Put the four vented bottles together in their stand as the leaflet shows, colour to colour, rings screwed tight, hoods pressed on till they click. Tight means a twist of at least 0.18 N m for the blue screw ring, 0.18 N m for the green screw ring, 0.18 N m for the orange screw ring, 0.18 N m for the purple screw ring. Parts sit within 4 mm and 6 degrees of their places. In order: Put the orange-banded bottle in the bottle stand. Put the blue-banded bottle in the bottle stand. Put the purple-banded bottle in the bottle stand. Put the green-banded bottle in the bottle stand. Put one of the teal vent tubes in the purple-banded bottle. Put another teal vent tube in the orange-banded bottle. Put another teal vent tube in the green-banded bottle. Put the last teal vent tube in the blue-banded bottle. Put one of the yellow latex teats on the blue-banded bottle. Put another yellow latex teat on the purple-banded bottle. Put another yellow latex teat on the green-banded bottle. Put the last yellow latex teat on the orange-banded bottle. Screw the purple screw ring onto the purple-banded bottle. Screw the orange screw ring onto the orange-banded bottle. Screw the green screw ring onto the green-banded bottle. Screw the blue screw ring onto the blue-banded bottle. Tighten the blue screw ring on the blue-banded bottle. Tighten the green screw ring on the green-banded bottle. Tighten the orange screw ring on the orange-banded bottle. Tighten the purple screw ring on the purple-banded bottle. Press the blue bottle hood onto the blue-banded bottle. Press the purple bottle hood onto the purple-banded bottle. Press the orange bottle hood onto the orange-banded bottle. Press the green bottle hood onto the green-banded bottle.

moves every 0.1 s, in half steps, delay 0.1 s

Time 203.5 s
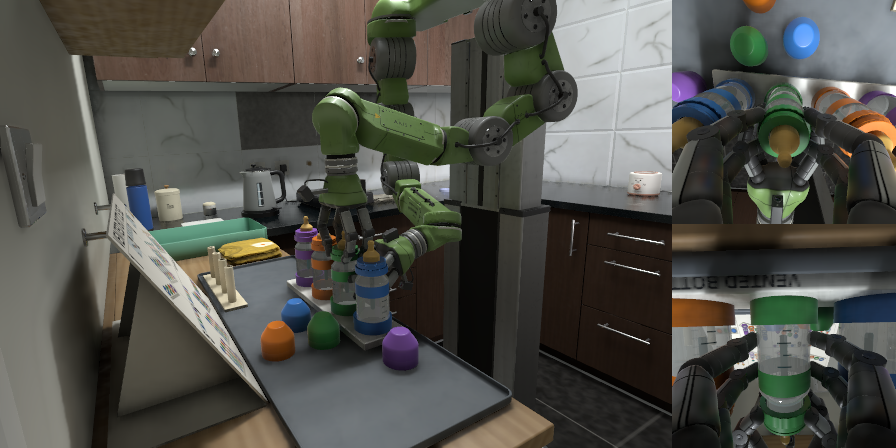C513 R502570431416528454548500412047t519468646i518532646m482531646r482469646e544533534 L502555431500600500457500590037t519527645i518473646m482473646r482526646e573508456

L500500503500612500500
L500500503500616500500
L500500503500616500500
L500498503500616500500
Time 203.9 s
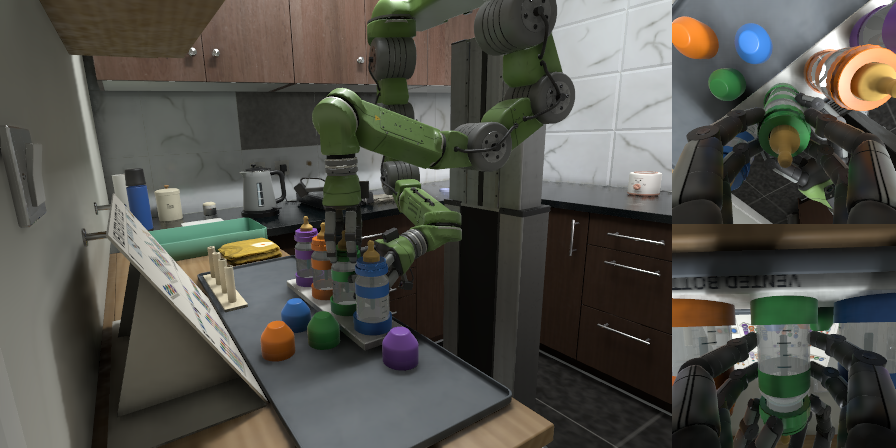C513 R502570432416528454548500412047t519468646i518532646m482531646r482469646e544533534 L502555431500600500537500593037t519527646i518473646m482473646r482526646e572511456

Re500502500 L502498501500616500500e494524498
L502500501500616500500
Re500504500 L499500502500616500500e497506498
L499500502500618500500
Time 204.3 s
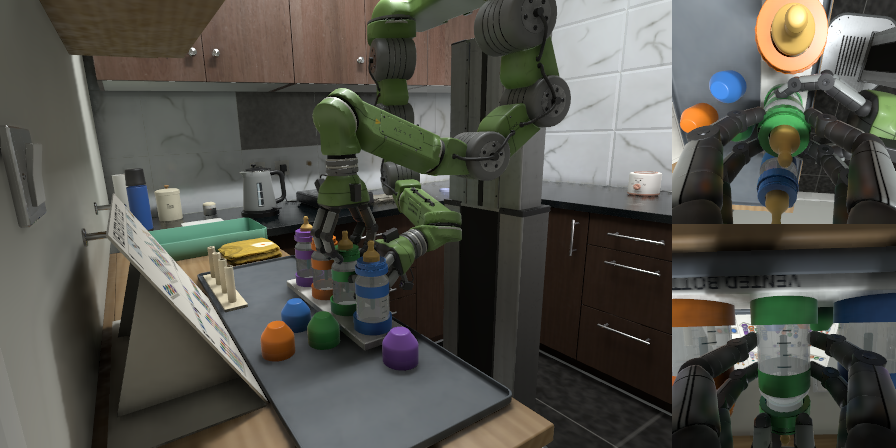C513 R502570432416528454548500412047t519468646i518532646m482531646r482469646e544533534 L501555431500600500597500524037t519527646i518473646m482474646r482526646e572514456

L500498503500616500500e498500499
L502498501500616500500e498500499
L500500503500616500500
Re500502500 L500500503500618500500e500500500
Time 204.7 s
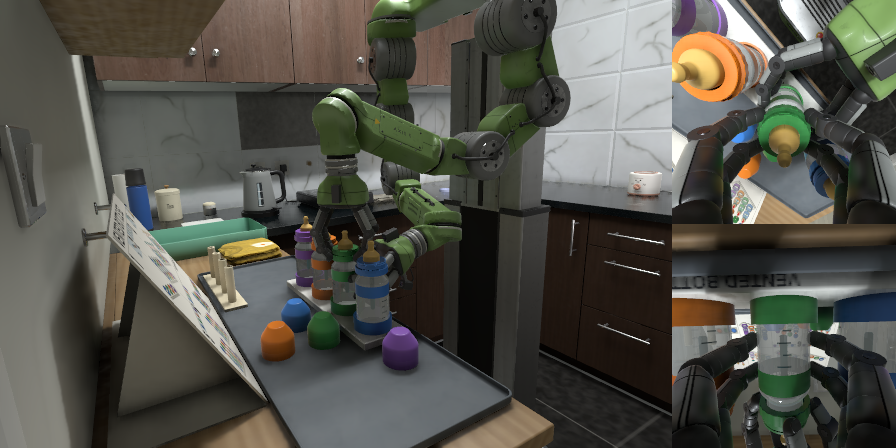C513 R503570432416528454548500412047t519468646i518532646m482531646r482469646e544533534 L502555431500600500588500453037t519527646i518473646m482474646r482526646e571515456

L500500503500618500500
L502500501500616500500e498500499
Re500500500 L502498501500616500500e500496500
L502498501500616500500
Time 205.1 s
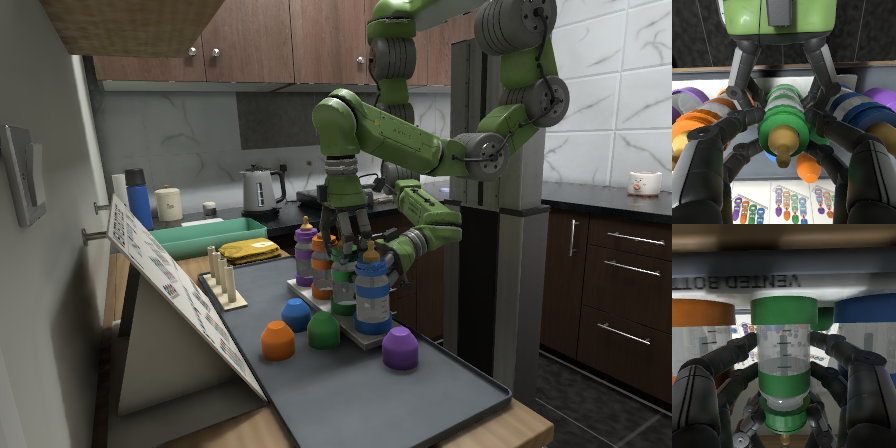C513 R502570431416528454548500412047t519468646i518532646m482531646r482469646e544533534 L502555431500600500523500403037t519527646i518473646m482474646r482526646e571514456

Re500504500 L500500503500616500500e500498500
L500500503500614500500
L500498503500600500500e498500499
L500498503500582500500
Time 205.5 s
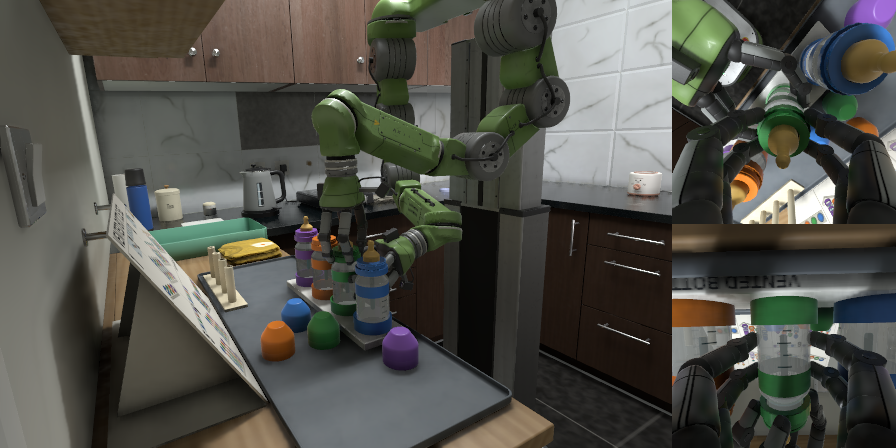C513 R502570432415528454548500412047t519468646i518532646m482531646r482469646e544533534 L501556431500600500447500415037t519527645i518473646m482474646r482526646e571515456

Re500500500 L502500501500562500500e502498501
L502500501500546500500
Ri500466487m500467488r500531490 L502498501500526500500i501531488m501527489r501472489
hold
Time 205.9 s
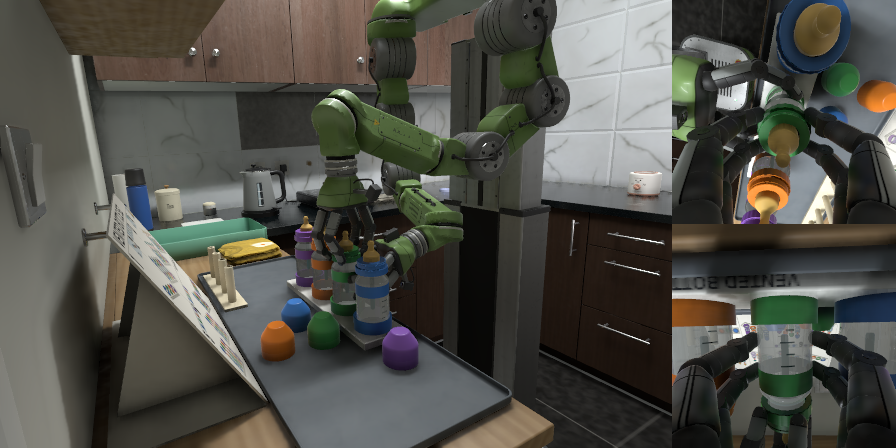C513 R502570432415528456546500411048t519469646i518533647m482533647r482469646e544533533 L502556431501600500423500436037t520527645i518473646m482475645r482526646e571515456

hold
R503498502t500516496i500473492m500474492r500524494 Lt499485496i501524492m501521493r501478493
R505498504t500506499i500490498m500491498r500508499 L500496503t499495499i500508498m500507498r500492498
Rt500499500i500501500m500501500r500500501 Lt500501500i500499500m500499500r500501500
R506500505t500499500r500499500 L500494503t500501500m500499500r500501500
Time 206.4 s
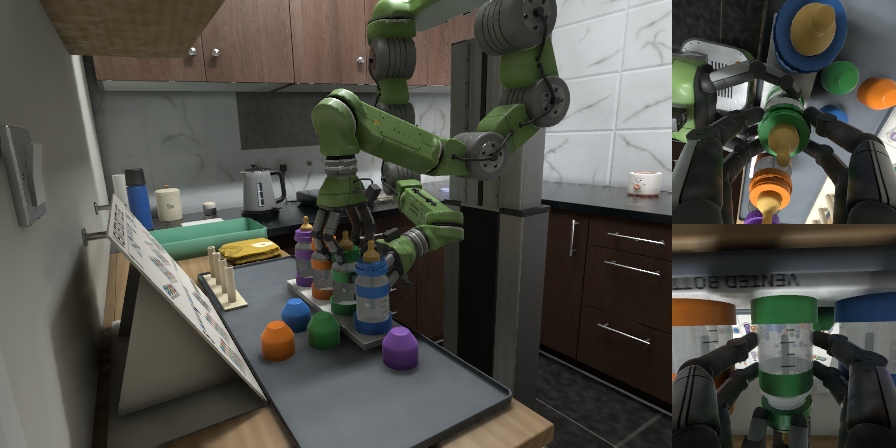C513 R503570432415528456546500411051t519468646i518535647m482535647r482468646e544533533 L502555431501600500423500437040t520528646i518471646m482474646r482526646e571514456

R511500509t500498500i500501500m500501500r500499500 L502482501t500502500i500499500m500499500r500502500
R522500514t500498500i500501500m500501500r500499499e500504510 L502464501t500502500i500499500m500498500r500502500e500470500
R538498522t500495500i500505499m500504499r500495499e501504508 L500436503499490502500t499506500i500495500m500494500r500507500e497446500
R549496528t500494501i500505500r500493500 L499422507500472500500i500494500m500493500r500507500
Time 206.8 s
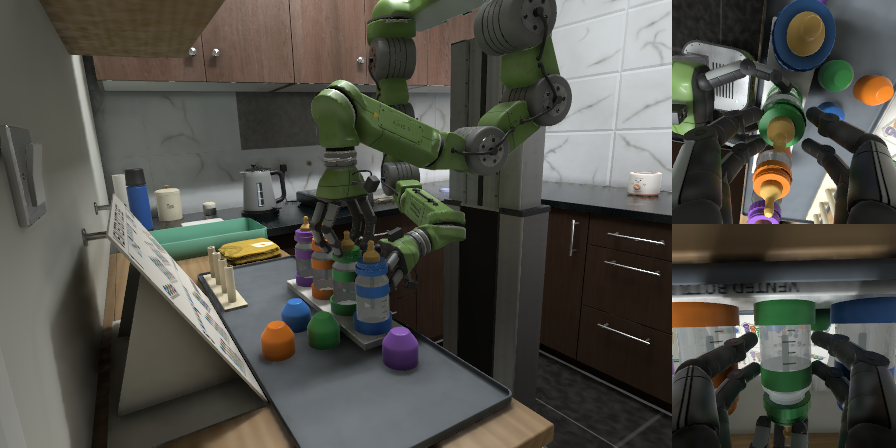C513 R509570435416527454548500412059t519463646i518538647m482539647r482464646e545533536 L501546431500600500425500433049t520533646i518468646m482469646r482531646e571509456

R543498526 L496434512500438500500
R528500519i500501500r500497501e501502506 L492458517500408500500t499502501m500496501r500503501e493458502
R509500517 L491480518500392500500i500499500e492480501
R493500525e498502509 L491494518501386498500e493492502
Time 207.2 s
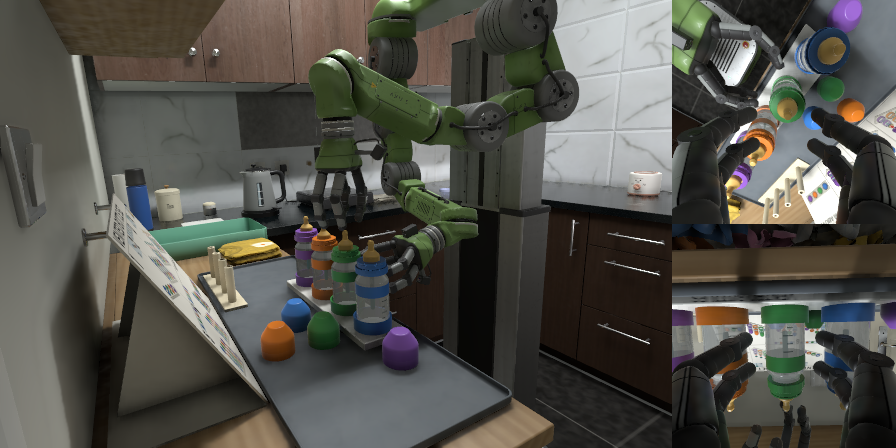C513 R513570439416527454548500412064t519460647i518540647m482541646r482459647e545534539 L500538434500600500482500402055t519536647i518464646m482464647r482536647e570500456

R478500544e486506545 L491500518500384500500e495496504
R468498561e481506566 L491498518500384500500e495498504
R465498571e481502574 L492498519502384501500e496500502
R466496567 L493496522502386501500e493502502
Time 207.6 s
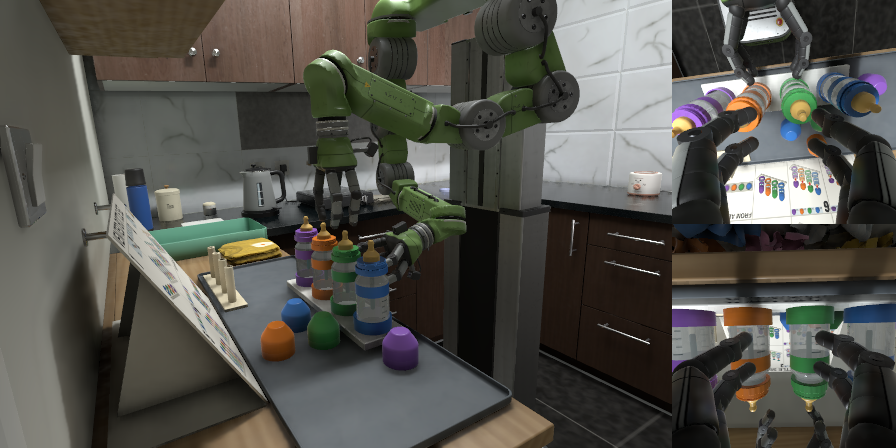C513 R507570449416528454548500412064t519460647i518540647m482541646r482459647e541534551 L498538437500600500553500415055t519536647i518464646m482464647r482536647e569499456

R474500553 L491500521500384500500e493502502
R484500533e496498522 L491500518500384500500e495496504
L492500517500384500500e493498502
L493498515500386500500e493500502
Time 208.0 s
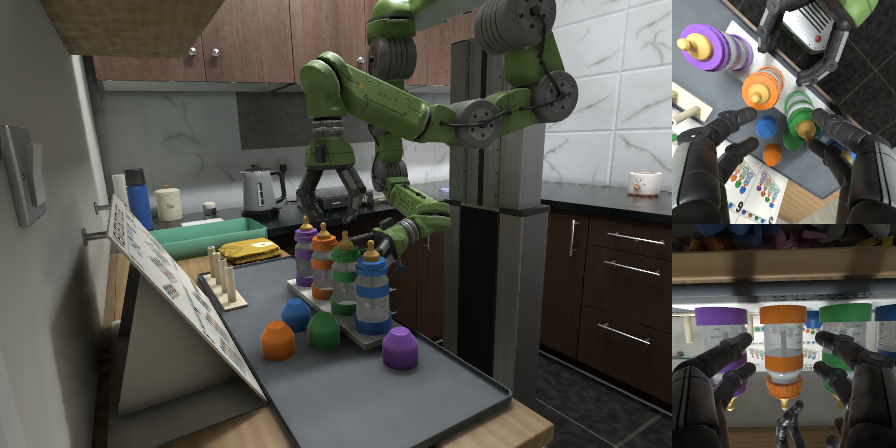C513 R503570457416528454548500412064t519460647i518540647m482541646r482459647e539534559 L496538441500600500598500482055t519536647i518464646m482464647r482536647e568499457

R502500501 L493498515500386500500e493500502
L494498518502384501500e496498502
L494500521502384501500e496500502
R502498501 L492498519500384500500e493500502
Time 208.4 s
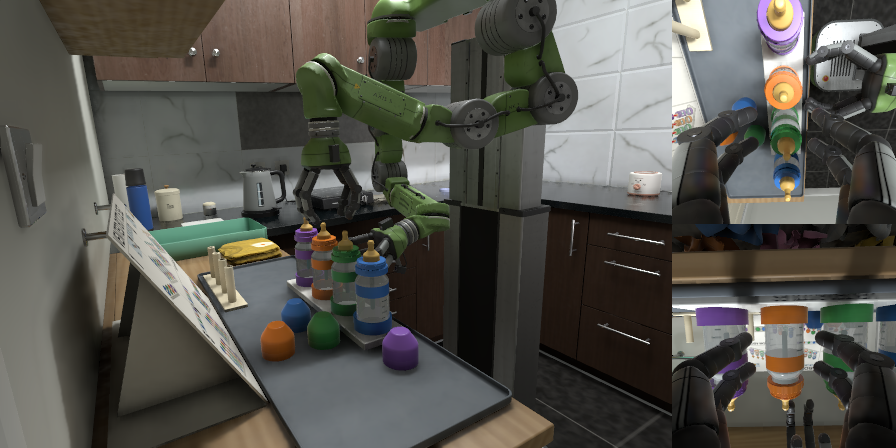C513 R503570457416527454548500412064t519460647i518540647m482541646r482459647e539534559 L494538445500600501579500561055t519536647i518464646m482464647r482536647e566499458

L492500519500386500500e493498502
L492498517499384502500e495496504
L494498518500384500500e495496504
Re500500500 L494498518500388500500e496490505
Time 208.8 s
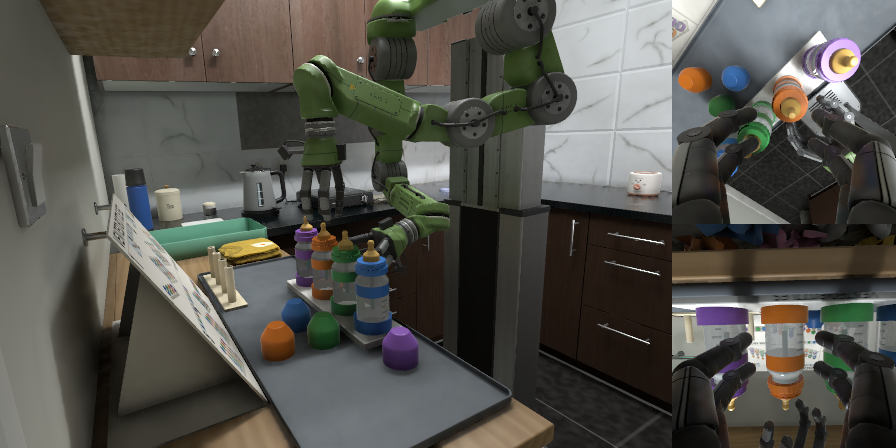C513 R503570457416527454548500412064t519460647i518540647m482541646r482459647e539533559 L492538448500600500508500600055t519536647i518464646m482464647r482536647e565498459

L495500516500410500500
L497500510500434500500
L499498504499464502500e499498502
L500498503
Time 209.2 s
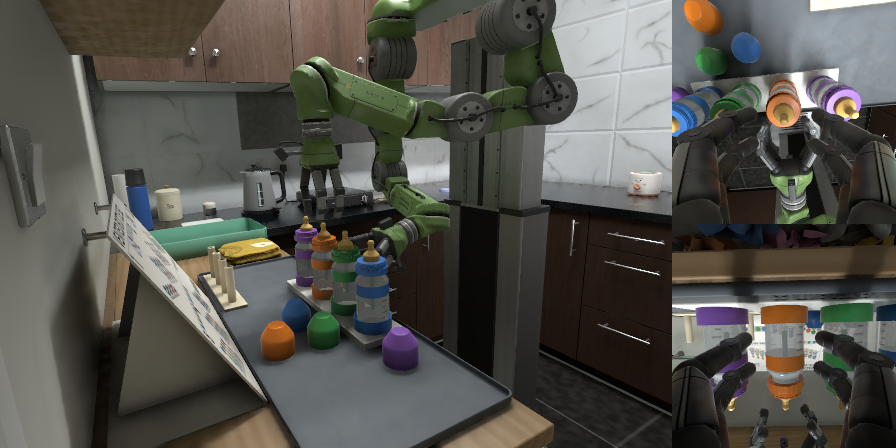C513 R503570457416527454548500412064t519460647i518540647m482541646r482459647e539534559 L491538450500600500459500591055t519536647i518464646m482464647r482536647e565496459

hold
L502498501500500500500
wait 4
L504498501
L506500499
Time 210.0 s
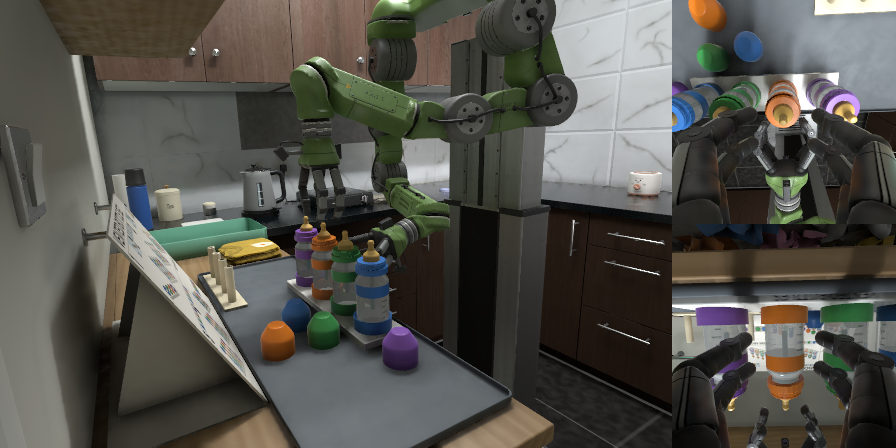C513 R503570457416527454548500412064t519460647i518540647m482541646r482459647e539534559 L490538450500600500458500591055t519536647i518464646m482464647r482536647e565496459

hold
hold
hold
R492498497 L504516501
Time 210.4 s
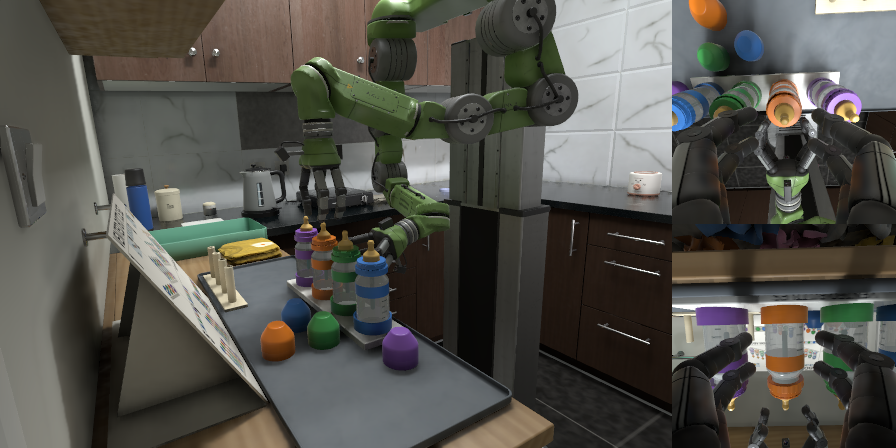C513 R503570457416527454548500412064t519460647i518540647m482541646r482459647e539534559 L491539450500600500458500591055t519536647i518464646m482464647r482536647e565496459

R480498490 L506536502
R465500480 L506552502
R454500474 L502558501
R460498476 L502552501
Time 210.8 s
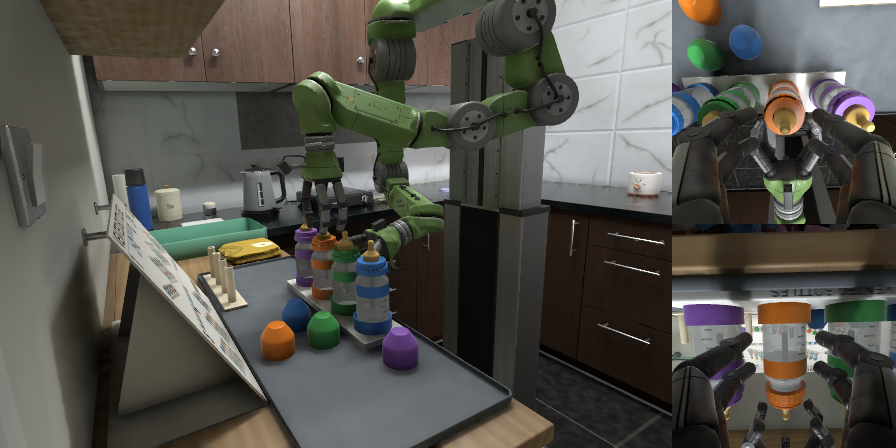C513 R496570453416527454548500412064t519460647i518540647m482541646r482459647e541534556 L491548450500600500458501591055t519536647i518464646m482464647r482536647e566501459

R474498485t499503500i500497500m500497500r500503500 L502540501t500497500i500503500m500503500r500497500
R488498493t499508500i500492500m500492500r500508500 L502526501t500491500i500508500m500509500r500491500
Rt500512500i500488500m500488500r500512500 L503514502t500488500i500512500m500512500r500488500
Rt500512500i500488500m500488500r500512500 L503504502t500492500i500508500m500508500r500492500
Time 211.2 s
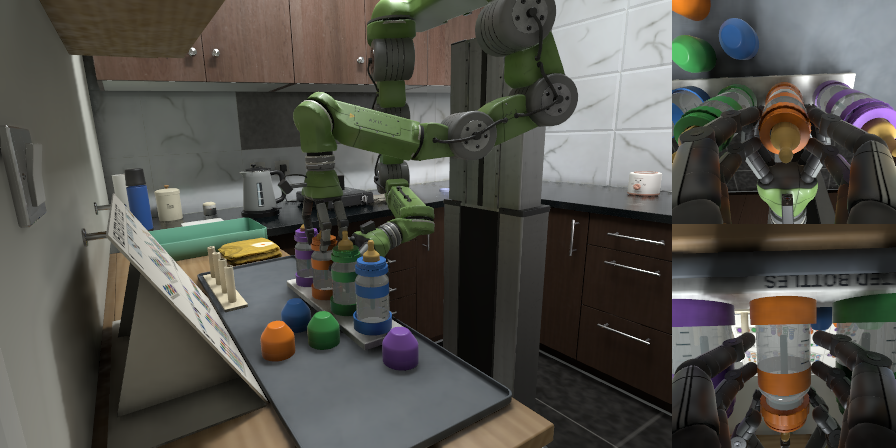C513 R492570451416528454548500412053t518466647i518535647m482535647r482466647e542535555 L491555450500600500458500591042t519529647i518470647m482471647r482529647e567504459

Rt500504499i500494499m500495499r500505499 Lt500494498i500509498m500508498r500491498
Rt500512496i500481495m500482495r500517495 Lt500486495i500522493m500520493r500480493
Rt500521493i500469489m500470490r500529490 Lt500477491i500533487m500531487r500469487
Rt500524492i500465487m500466488r500533488 Lt500484495i500524492m500521493r500478492
